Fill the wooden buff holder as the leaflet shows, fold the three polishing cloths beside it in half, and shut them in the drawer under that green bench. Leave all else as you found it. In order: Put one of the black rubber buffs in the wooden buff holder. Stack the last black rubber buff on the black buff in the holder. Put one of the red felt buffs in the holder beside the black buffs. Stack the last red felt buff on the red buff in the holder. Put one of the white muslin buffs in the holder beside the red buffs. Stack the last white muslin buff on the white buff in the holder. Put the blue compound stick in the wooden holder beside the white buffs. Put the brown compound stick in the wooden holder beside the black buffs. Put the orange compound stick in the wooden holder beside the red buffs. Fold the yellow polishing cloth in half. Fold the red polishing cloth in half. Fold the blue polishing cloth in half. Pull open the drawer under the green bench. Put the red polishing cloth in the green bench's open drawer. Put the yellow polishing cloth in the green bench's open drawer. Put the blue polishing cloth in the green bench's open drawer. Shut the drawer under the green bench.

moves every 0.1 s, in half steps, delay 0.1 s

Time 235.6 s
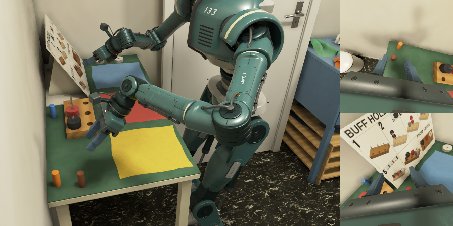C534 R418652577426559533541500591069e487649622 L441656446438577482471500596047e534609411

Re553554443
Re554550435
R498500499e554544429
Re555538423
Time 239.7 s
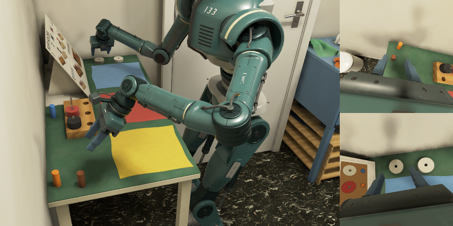C534 R413682664478582553592501538069e494657612 L441656446438577482471500596047e534609411

hold
hold
R499502502
R498506506
R495510511
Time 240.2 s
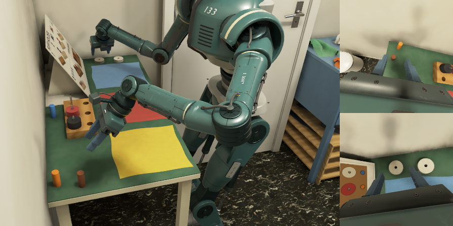C534 R413682665478582553593501538069e493656613 L441656446438577482471500596047e534609411

R492512512
R491514516
R490516518
R490522520
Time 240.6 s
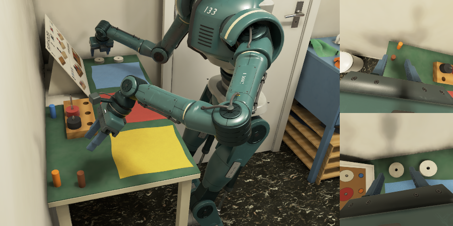C534 R411685668478582553593500538069e492655614 L441656446438577482471500596047e534609411

R488528517
R492528512
R496526505
R499522502
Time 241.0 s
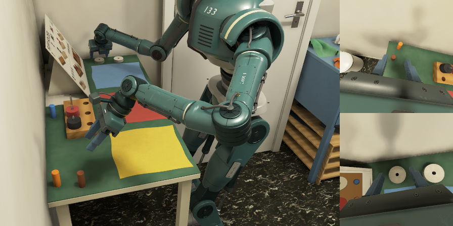C534 R409691671478582553593500538069e491654616 L441656446438577482471500596047e534609411

R500518500
R500514500
R500508500
hold
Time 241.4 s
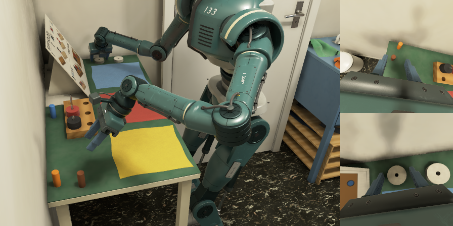C534 R409694671478582553592500538069e491654615 L441656446438577482471500596047e534609411

hold
hold
R501500498500500500496
hold
R500500500500500500496
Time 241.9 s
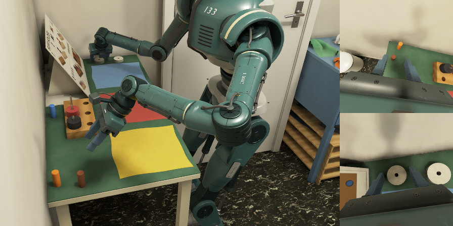C534 R409694671478582553592501538065e491654615 L441656446438577482471500596047e534609411

hold
R500500500500500500496
R500500500
R500500500500500500496
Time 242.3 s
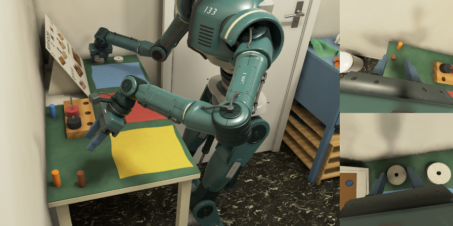C534 R409694671478582553592501538057e491654615 L441656446438577482471500596047e534609411

hold
R500500500500500500496
hold
R500500500500500500496
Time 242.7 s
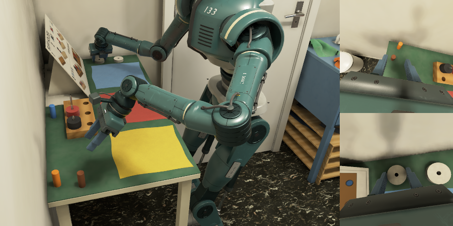C534 R409694671478582553592500538050e491654615 L441656446438577482471500596047e534609411

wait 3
R501492498
R501482496
R502472494
R502464492
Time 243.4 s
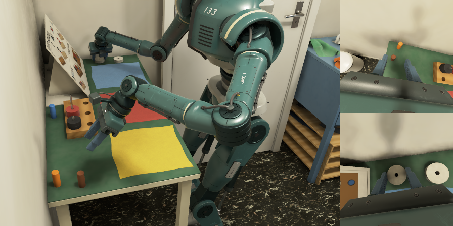C534 R409692671478582553592501538050e491654615 L441656446438577482471500596047e534609411

R502452488e494500494
R503446482e495502490
R509446465500496500500
R514454448501490498500
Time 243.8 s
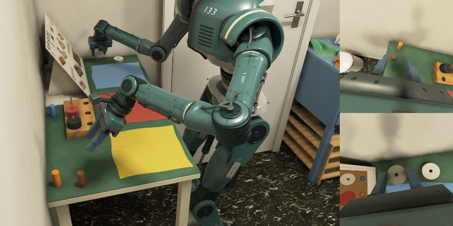C534 R410681667477582553592501538050e491655614 L441656446438577482471500596047e534609411

R516470434501486498500
R517484424500484500500
R520492422500484500500e530520470
R520492420498484499500e529518467
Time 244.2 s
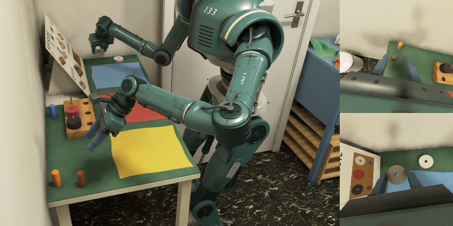C534 R414675652472582551588500548050e498659609 L441656446438577482471500596047e534609411

R520492422498484499500e526516470
R520494422501484498500
R518494422501484498500
R519494420500484500500
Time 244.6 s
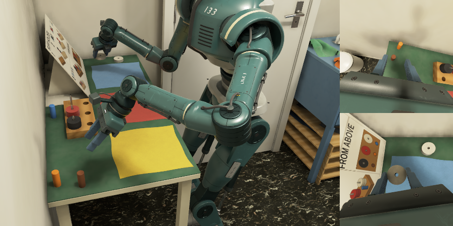C534 R418674635467582547581500558050e504663603 L441656446438577481471500596047e534609411

R519494420500484500500
R520494420500486500500e524510470
R520492422500486500500e520508469
R520492420498484499500e521506473
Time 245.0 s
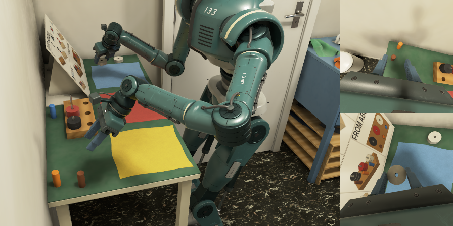C534 R422672618461582543574500567050e509665597 L441656446438577482471500596047e534609411

R520492420500484500500e518506474
R518494422500484500500e517504474
R516496421501484498500e514502475
R514494421501484498500e510500474
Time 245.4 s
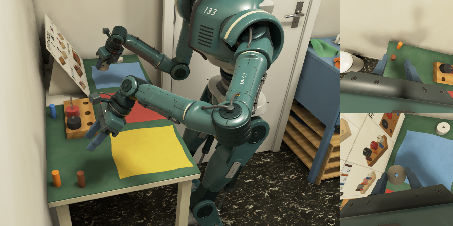C534 R426670601457582538566500575050e513666592 L441656446438577482471500596047e534609411

R510496419500490500500e502500467
R505498418e495498461
R498498418e488496457
R496498419e481494467
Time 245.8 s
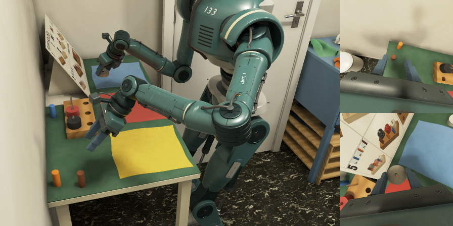C534 R428670584455582535561500579050e512665584 L441656446438577481471500596047e534609411

R496500419e476492476
R493500420e473490479
R491502420e468488475
R484502424e462486476
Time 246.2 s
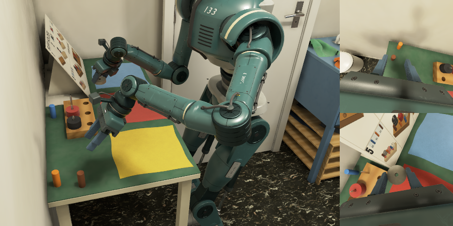C534 R427669566455582536561500579050e506663578 L441656446438577481471500596047e534609411

R466502435e461482465
R445502449e457476455
R431504466e452474464
R426504481e448472478
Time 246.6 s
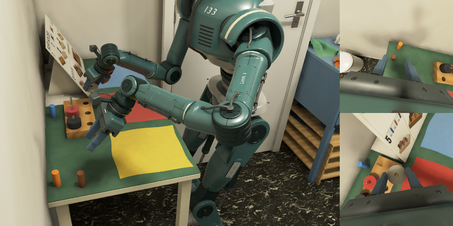C534 R418670553455582535561499579050e497658571 L441656446438577482471500596047e534609411

R430506489
R442506492
R455508497
R465508499
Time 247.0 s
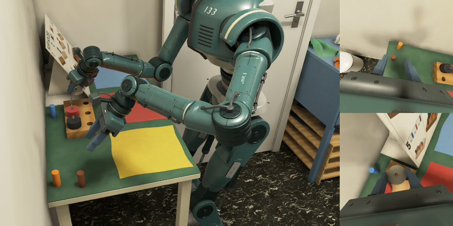C534 R404671551455582535561500579050e488653568 L441656446438577482471500596047e534609411

R475508499
R484506499
hold
R497500501
